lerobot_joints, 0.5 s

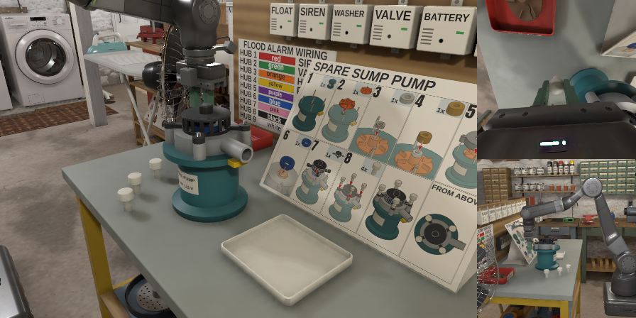R joints -6 33 70 0 77 -3, 597 -5 140, 1 0 -100, 16 -99 0, 28. Torso joints 382. Base. Camera 156 -691 396, 57 72 -41, 78 -62 -1
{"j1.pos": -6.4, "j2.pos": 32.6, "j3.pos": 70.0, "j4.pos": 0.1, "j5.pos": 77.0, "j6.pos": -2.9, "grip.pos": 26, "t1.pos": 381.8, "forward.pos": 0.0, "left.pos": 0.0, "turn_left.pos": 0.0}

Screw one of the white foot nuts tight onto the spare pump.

{"j1.pos": -3.5, "j2.pos": 23.6, "j3.pos": 70.5, "j4.pos": 0.0, "j5.pos": 85.9, "j6.pos": -68.5, "grip.pos": 0, "t1.pos": 381.8, "forward.pos": 0.0, "left.pos": -0.1, "turn_left.pos": 0.0}
